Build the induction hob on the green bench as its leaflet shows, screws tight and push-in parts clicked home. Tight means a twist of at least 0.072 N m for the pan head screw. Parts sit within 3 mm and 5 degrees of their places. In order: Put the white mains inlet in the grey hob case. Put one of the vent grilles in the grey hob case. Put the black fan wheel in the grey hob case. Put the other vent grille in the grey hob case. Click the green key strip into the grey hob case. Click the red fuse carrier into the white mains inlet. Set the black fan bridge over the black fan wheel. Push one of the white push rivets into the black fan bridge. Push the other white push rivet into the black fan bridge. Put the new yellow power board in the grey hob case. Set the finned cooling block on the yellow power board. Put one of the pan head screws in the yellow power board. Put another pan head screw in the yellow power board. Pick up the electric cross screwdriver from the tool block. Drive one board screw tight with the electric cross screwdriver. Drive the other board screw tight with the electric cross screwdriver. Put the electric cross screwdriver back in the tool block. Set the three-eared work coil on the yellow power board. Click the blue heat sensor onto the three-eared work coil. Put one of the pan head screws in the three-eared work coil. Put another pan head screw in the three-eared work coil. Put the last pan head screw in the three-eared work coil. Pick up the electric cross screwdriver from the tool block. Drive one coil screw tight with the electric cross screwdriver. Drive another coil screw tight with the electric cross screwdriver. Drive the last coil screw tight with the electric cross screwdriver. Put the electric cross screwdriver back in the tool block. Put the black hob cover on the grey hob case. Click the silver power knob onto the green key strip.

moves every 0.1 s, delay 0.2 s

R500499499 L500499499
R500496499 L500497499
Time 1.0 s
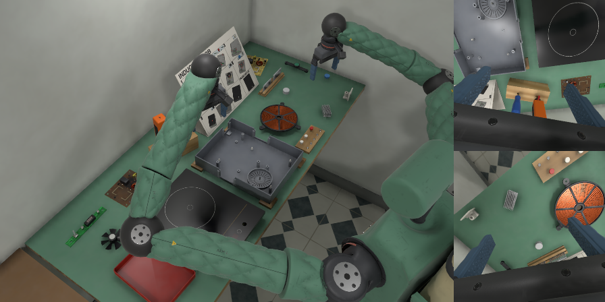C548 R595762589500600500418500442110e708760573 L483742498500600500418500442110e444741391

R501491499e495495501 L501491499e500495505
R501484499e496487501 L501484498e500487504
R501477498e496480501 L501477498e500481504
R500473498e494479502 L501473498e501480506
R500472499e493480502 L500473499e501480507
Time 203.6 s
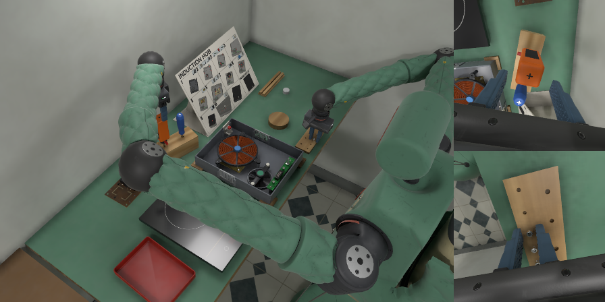C548 R590818550500600500417500555008e710743582 L437761528500600500439500579064e452685403

hold
R499486499
R496473498500501500500e494491504
R481464492e474492512
R464464486500502500500e452495521
R449470480e431497527
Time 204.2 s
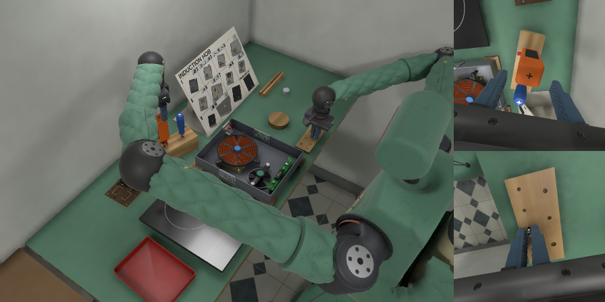C548 R589811550500600500417500556008e707740583 L437761528500600500439500579064e452684403

R440476478500502500500
R438482476500503500500
R436483475500504500500
R437485475500504501500e417496512
R437487475500503501500e419495506
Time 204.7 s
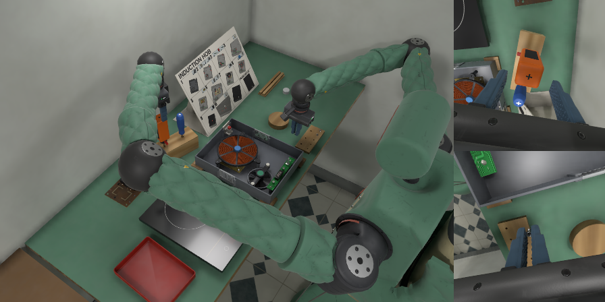C548 R561799540501600500420501560008e669739595 L437761528500600500439500579064e452684403

R437488475500503501500e420497502
R437489476500504501500e422499497
R435491476500504500500e423501494
R434492475500503500500e423500488
R436496475501503501500e428500485
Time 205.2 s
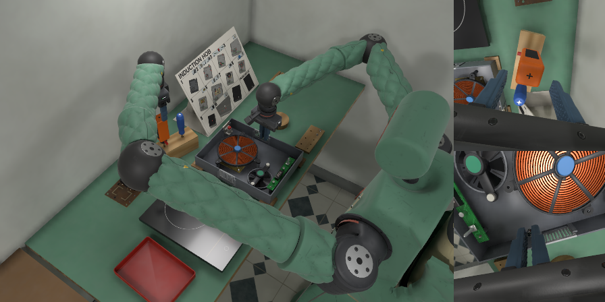C548 R524792526501600500424501565008e630736595 L437761528500600500439500579064e452684403

R436500475501503501500
R442508478500502501500
R449518481500502501500
R467525488
R486528494
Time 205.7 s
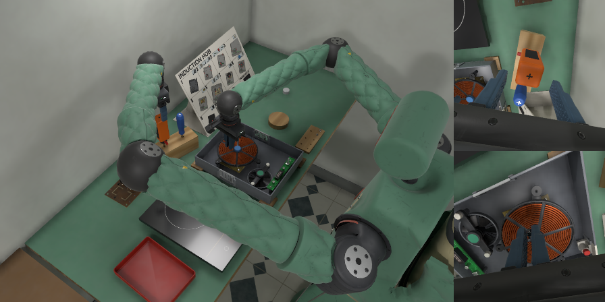C548 R496794515501600500427501568008e597737585 L437761528500600500439500579064e453684403

R498522500
R502513500
R502505500
hold
hold
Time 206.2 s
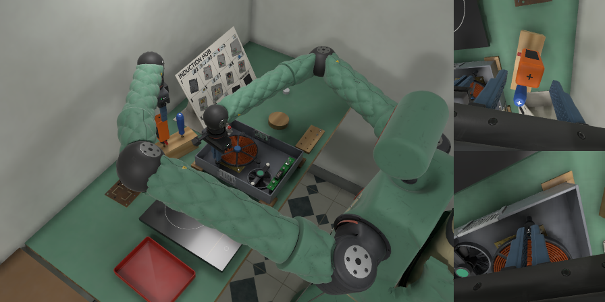C548 R489805513500600500428500569008e593743583 L437761528500600500439500579064e453684403

hold
hold
R501498500
R502498501
R502498501
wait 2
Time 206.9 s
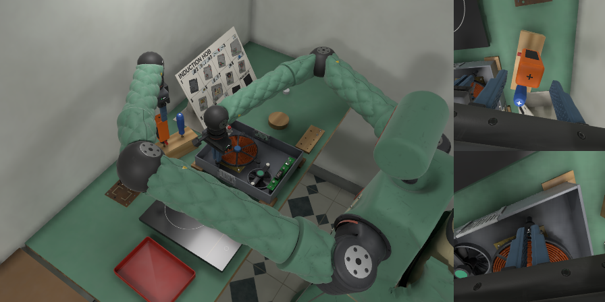C548 R490805513500600500428500569008e594743584 L437761528500600500439500579064e453684403

R501499500
R501502500
R502504500
R502504500
R501503500
R501503500
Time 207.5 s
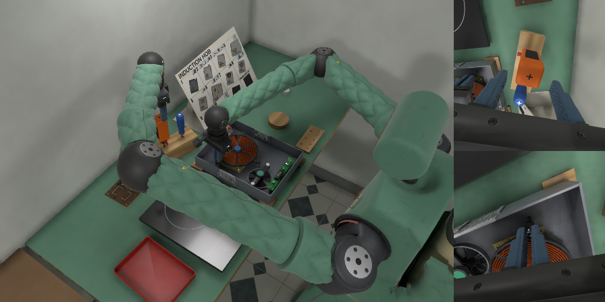C548 R490807513500600500428500569008e594744584 L437761528500600500439500579064e453684403

R501503499
R501503499
R501504499
hold
R501499500
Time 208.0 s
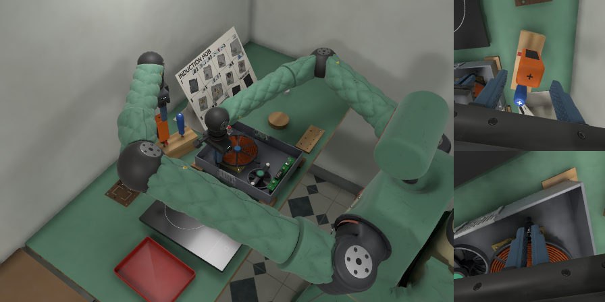C548 R490808513500600500428500569008e594744584 L437761528500600500439500579064e453684403

hold
hold
hold
hold
hold
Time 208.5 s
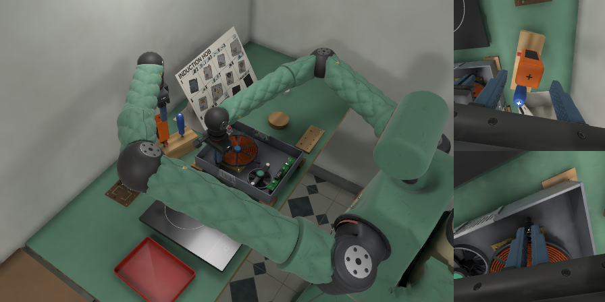C548 R490808513500600500428500569008e594744584 L437761528500600500439500579064e453684403

hold
R501498499
hold
R500498498499500501500
R500499498498500502500
R500500498
R501501499
R501502499
R501503499
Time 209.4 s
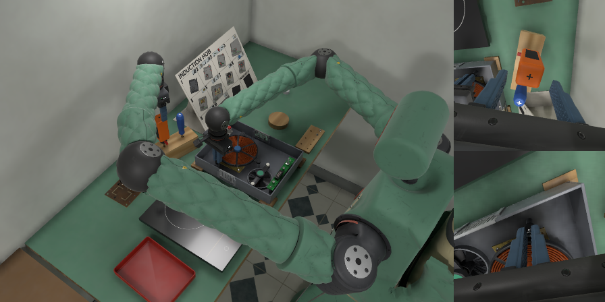C548 R490808513499600498428500569008e595745584 L437761528500600500439500579064e453684403

hold
hold
hold
R501498499500500500515
R501498499500500500506
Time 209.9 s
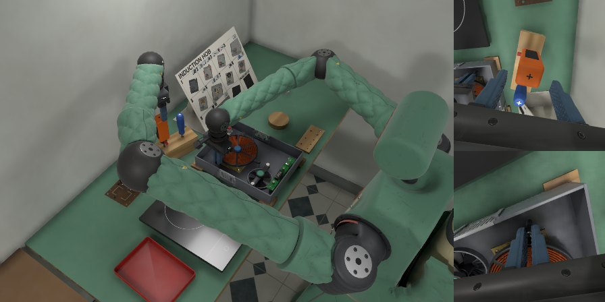C548 R490809513499600498428500569008e595746584 L437761528500600500439500579064e453684403

hold
hold
hold
hold
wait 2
R500499499
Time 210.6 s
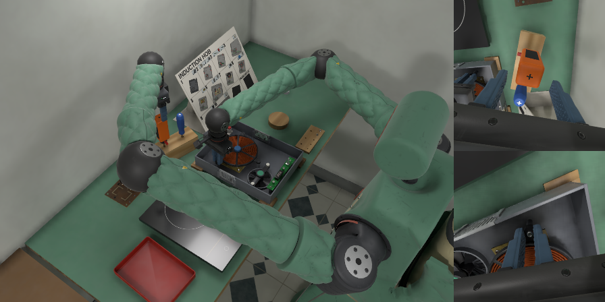C548 R490809513499600498428500569014e595746584 L437761528500600500439500579064e453684403

hold
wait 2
R501487499
R503475500500501500500
R511466504500503500500
R523465508500505500500
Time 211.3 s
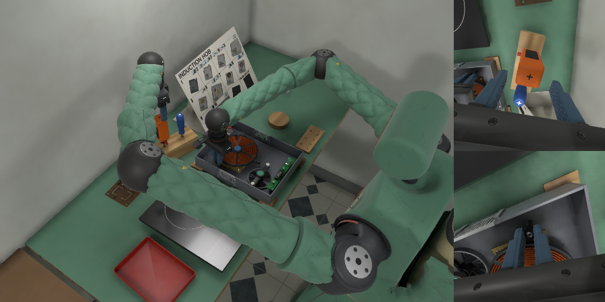C548 R490807513499600498428500569014e595744584 L437761528500600500439500579064e453684403

R540470515501508500500
R554480521500510500505
R562489525500512500500e560497517
R562495524500513499500e562497515
R563498525500515499500
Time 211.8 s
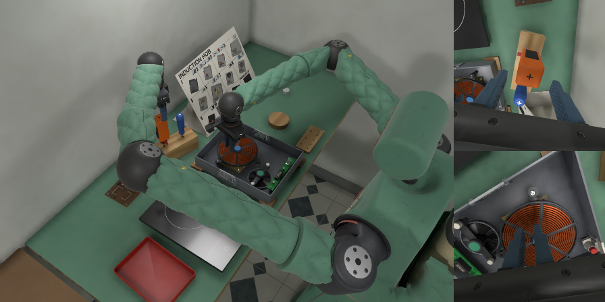C548 R507793520498600499437500578019e616738592 L437761528500600500439500579064e452684403

R562501524500516499500
R562501524500517499500
R561503523500517499500
R560504524500517499500e569503497
R561505524500517499500e572502493
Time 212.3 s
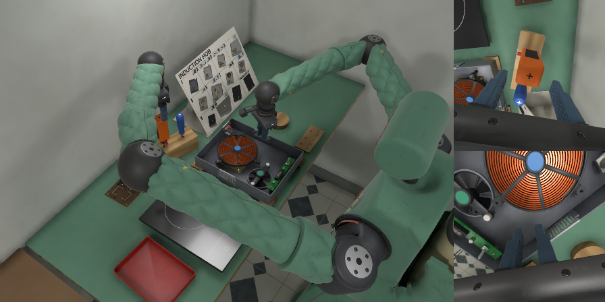C548 R542794535498600499463500593019e653739596 L437761528500600500439500579064e453684403

R560505523500516499500e571500489
R561507523501516499504
R559508523501514499500
R559511522500513499500
R555517521500512499500
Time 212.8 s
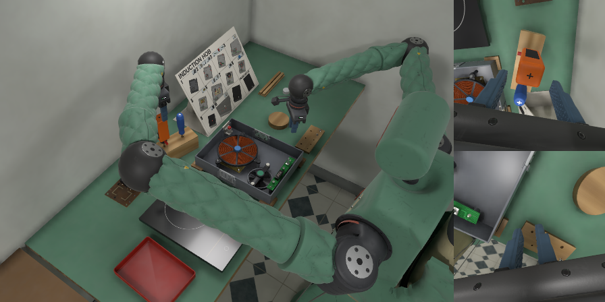C548 R570797547499600500489500599020e693739589 L437761528500600500439500579064e453685403

R549522519500510499500
R534525513500507499500
R516523505
R505518501500501500503
R501511500e496499502
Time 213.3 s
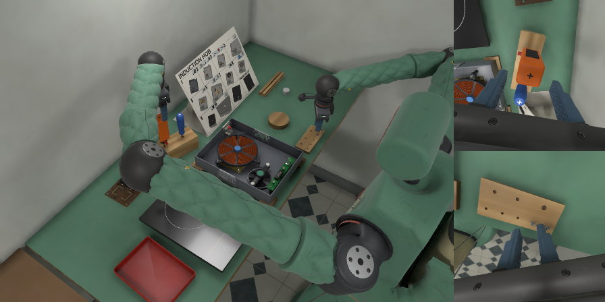C548 R594809556500600500506500600023e717741578 L437761528500600500439500579064e452685403

hold
R500500499501500500495
hold
R500498498
hold
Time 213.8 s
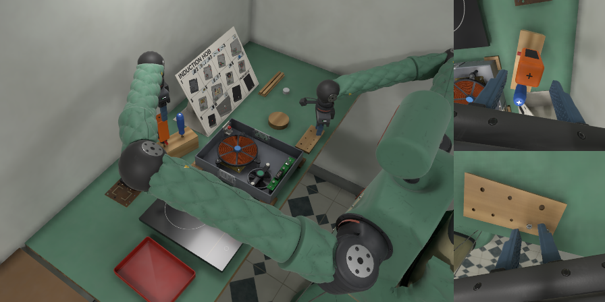C548 R594813557500600500507500600021e718741578 L437761528500600500439500579064e452684403

hold
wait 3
R499498498
hold
hold
hold
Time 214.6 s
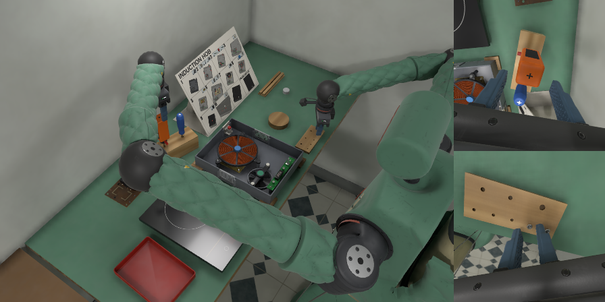C548 R594812556500600500507500600021e717741578 L437761528500600500439500579064e452684403

R500503500
R501508500
R501512500
R501512499
R500507499
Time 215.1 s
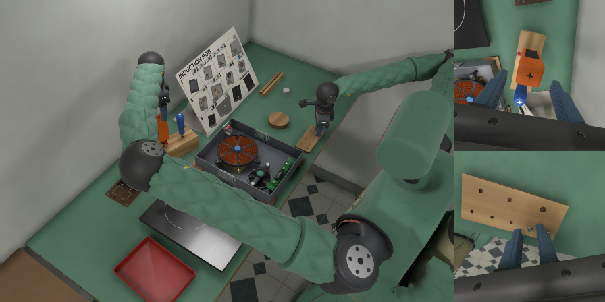C548 R594816557500600500507500600021e717741578 L437761528500600500439500579064e452684403

hold
hold
R500498498500500500479
hold
R500499499
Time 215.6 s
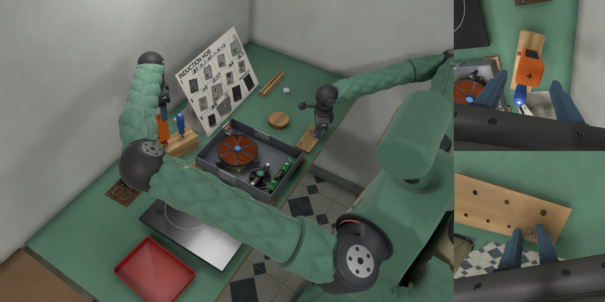C548 R594818557500600500507500600018e717742579 L437761528500600500439500579064e452684403

hold
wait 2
R500487499
R497474497500501500500
R485464489500503500500
R471462479500505500500
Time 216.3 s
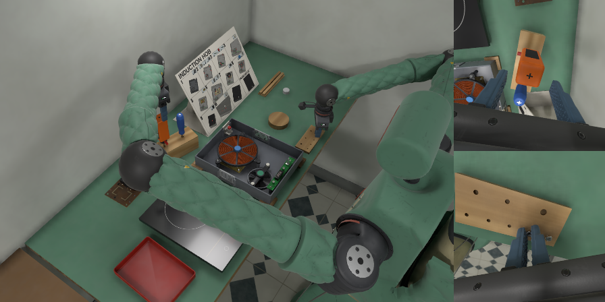C548 R594815557500600500507500600008e717741578 L437761528500600500439500579064e452684403

R456467471500506500500
R448476466500507499500e427498532
R445484464500509499500e418499529
R443487462500510500500e414500524
R443489461500510501500e415501519 Le501503508
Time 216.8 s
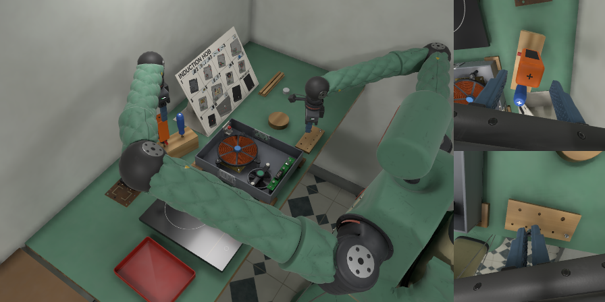C548 R575800545500600500517500599008e688740591 L437761528500600500439500579064e452684403

R445491462500509501500e416500512
R444493462500509501500e416502507
R443496461500509500500e414503502
R446502464500507500500e421506497
R453509467500505501500e433509494
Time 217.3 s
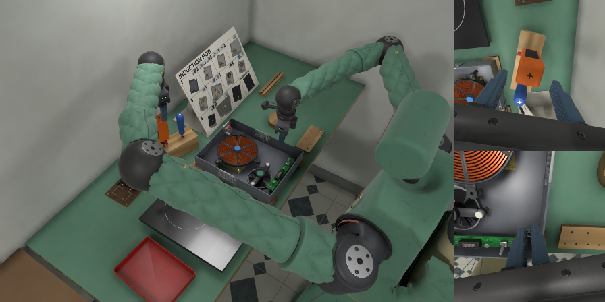C548 R546796525500600500534500594008e645739596 L437761528500600500439500579064e453683403

R469514479500504501500
R486520489
R497517497
R501511499
R501505500
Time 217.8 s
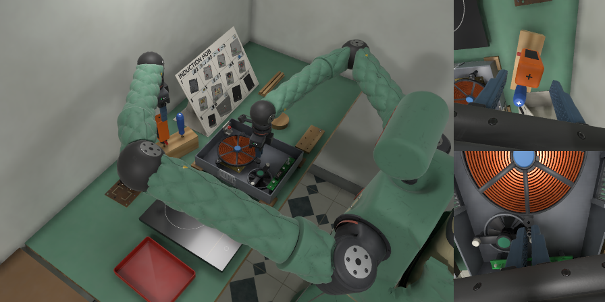C548 R529804514501600500541500591008e626744594 L437761528500600500439500579064e453684403

hold
hold
hold
hold
R501501498
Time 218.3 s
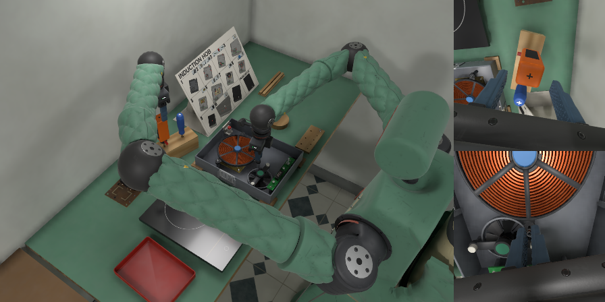C548 R529805514500600500540500591008e626745594 L437761528500600500439500579064e453684403

R501503498
R501504498
R501503499
R500503499
R500503499
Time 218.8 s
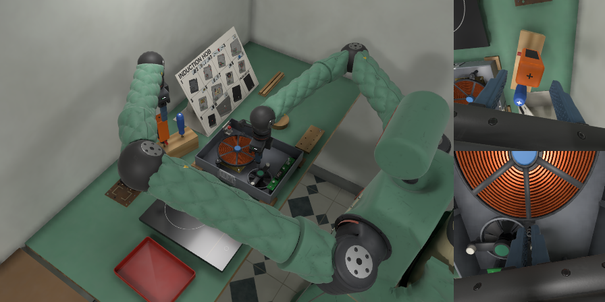C548 R530807514500600500540500591008e626746594 L437761528500600500439500579064e453684403

R500503499
R501503499
hold
hold
hold
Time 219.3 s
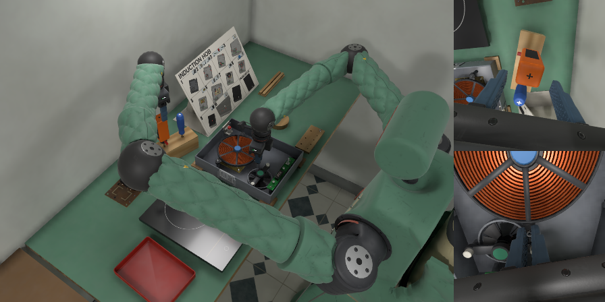C548 R530809514500600500540500591008e626747594 L437761528500600500439500579064e453684403

R500498499500500500514
R500498499500500500506
hold
hold
hold
hold
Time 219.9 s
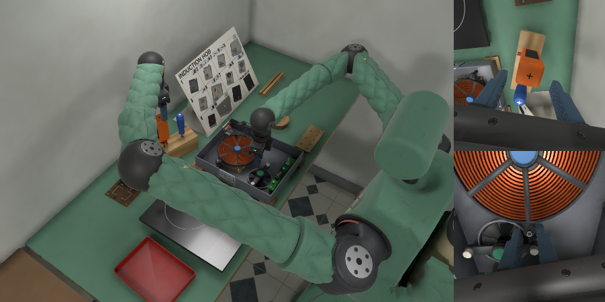C548 R529809514500600500540500591014e626747594 L437761528500600500439500579064e453684403

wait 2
R500488499
R502476500
R509465504e509484502
R518463511500501500504e524481505
R533470522500503500500e545485506
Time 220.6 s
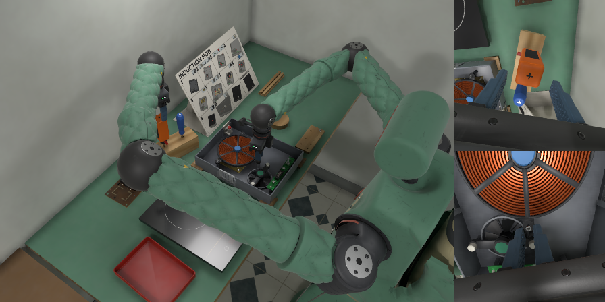C548 R531801515500600500540500591014e628743594 L437761528500600500439500579064e453684403

R547481531500503500500e563494504
R553490536500504500500e572497501
R554497537500504500500
R554502537500504499500
R553502535500504499500
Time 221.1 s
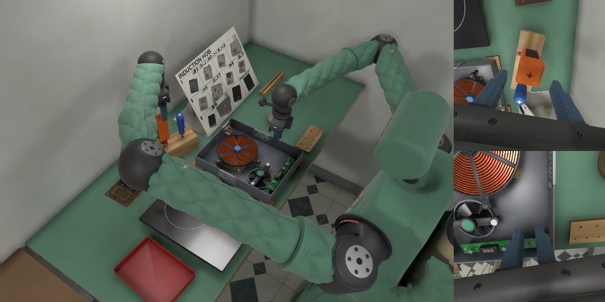C548 R553793531499600500546500589018e661738596 L437761528500600500439500579064e453684403

R552505535500504499504e573501484
R552507535501504500500e572500479
R553509536501504500500
R553512535500504500500
R548519532500504499500
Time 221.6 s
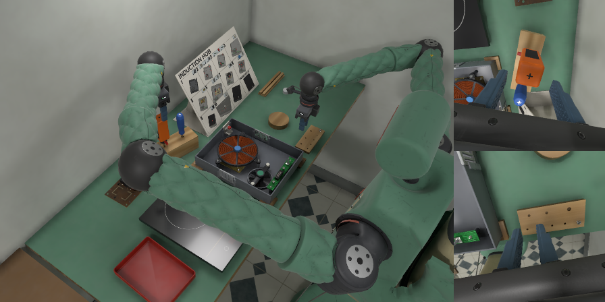C548 R580796550499600500552500586022e702738586 L437761528500600500439500579064e453684403

R543525530
R527526518
R513525508501501500503
R503518501
R501511500
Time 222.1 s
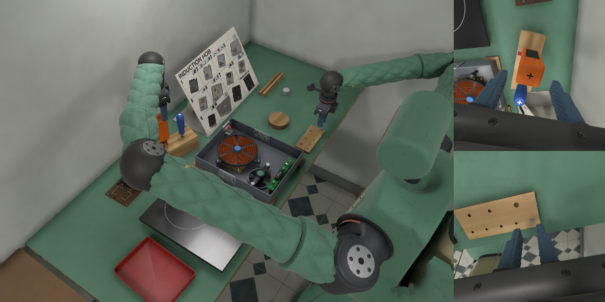C548 R598809563500600500555500583022e723740575 L437761528500600500439500579064e452684403

R500504499
R500501498500500500496
R500498498
hold
hold
